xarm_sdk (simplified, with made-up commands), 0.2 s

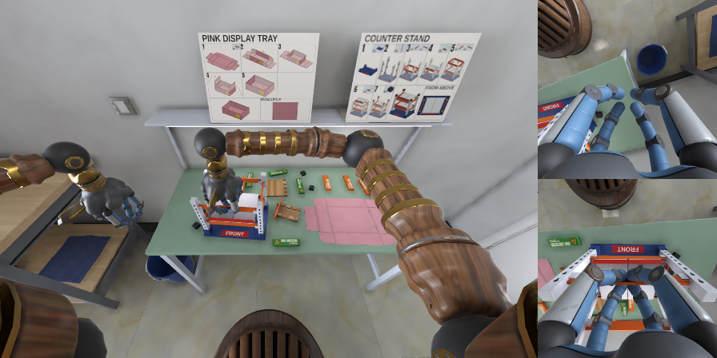R 502 153 213, 1 0 -100, 75 66 1, 10, tips 0 -15 178, 13 -2 177, -2 14 178, -14 1 178. L 474 521 187, 0 0 -100, -42 91 1, 22, tips 0 21 179, 21 0 178, 0 -20 179, -21 0 179. Base. Head 0 46. Camera 116 4 764, 70 0 -72, 0 -100 0
right.set_servo_cartesian([502.5, 152.9, 212.9, 179.6, 0.1, 131.4])
right.set_gripper_position(43)
right.move_thumb(0.0, -15.2, 177.7)
right.move_index(13.4, -1.7, 177.4)
right.move_middle(-1.5, 14.3, 177.6)
right.move_ring(-14.0, 1.4, 177.8)
left.set_servo_cartesian([474.1, 520.6, 187.1, 179.7, -0.1, -155.0])
left.set_gripper_position(94)
left.move_thumb(0.0, 20.9, 179.0)
left.move_index(20.6, 0.5, 178.4)
left.move_middle(0.3, -20.3, 178.9)
left.move_ring(-20.7, 0.4, 178.9)
base.move(0.0, 0.0, 0.0)
head.move(0.0, 45.8)

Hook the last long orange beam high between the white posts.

right.set_servo_cartesian([502.5, 152.9, 211.3, 179.7, 0.1, 131.4])
right.set_gripper_position(55)
right.move_thumb(0.0, -17.2, 177.7)
right.move_index(14.9, -1.2, 177.3)
right.move_middle(-0.5, 16.3, 177.6)
right.move_ring(-16.0, 1.4, 177.8)
left.set_servo_cartesian([474.4, 520.5, 187.1, 179.7, -0.1, -155.0])
left.move_thumb(0.0, 21.0, 178.3)
left.move_index(21.3, 0.3, 178.5)
left.move_middle(0.3, -20.9, 178.7)
left.move_ring(-21.0, 0.4, 178.8)
base.move(-0.1, 0.0, 0.0)
